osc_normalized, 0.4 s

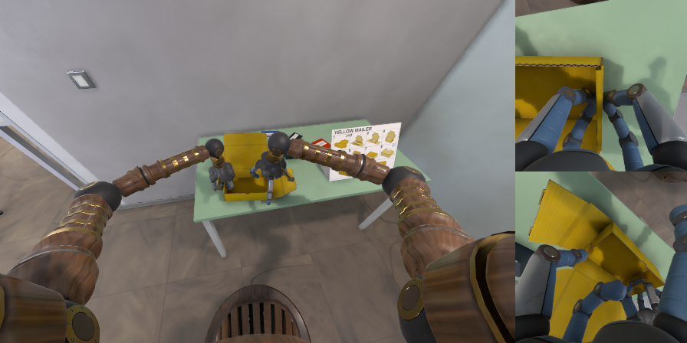R 661 -86 150, 26 9 -96, 3 99 10, 75, tips 0 -48 179, 139 0 162, 0 47 179, 26 0 113. L 693 139 39, 0 -3 -100, -71 71 -2, 9, tips 0 14 173, 14 -4 173, 4 -14 171, -10 4 171. Base. Camera 115 -5 815, 66 -4 -75, -6 -100 0

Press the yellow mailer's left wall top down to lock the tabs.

[-0.202, 0.154, 0.099, -0.041, -0.019, 0.180, 0.23, 0.000, 0.000, 0.000, 0.000, 0.000, 0.000, 0.000, 0.000, 0.000, 0.000, 0.000, 0.000, 0.000, 0.002, 0.000, 0.000, 0.000, 0.000, 1.00, 0.000, 0.000, 0.000, 0.000, 0.000, 0.000, 0.000, 0.000, 0.000, 0.000, 0.000, 0.000, 0.000, 0.000, 0.000]
